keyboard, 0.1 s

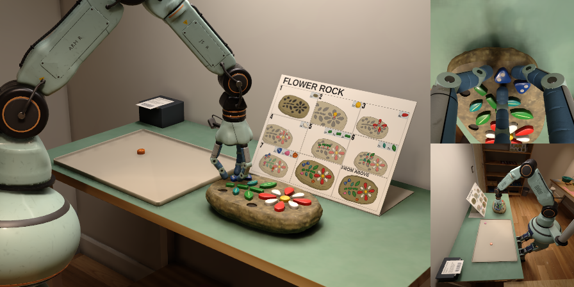R 46 676 1592, 0 100 0, 99 0 15, 29, tips 0 -23 147, 19 12 147, -20 12 147. Base. Camera 753, 0 35 94, 100 0 0

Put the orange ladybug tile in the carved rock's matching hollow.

> a2 r6 w2
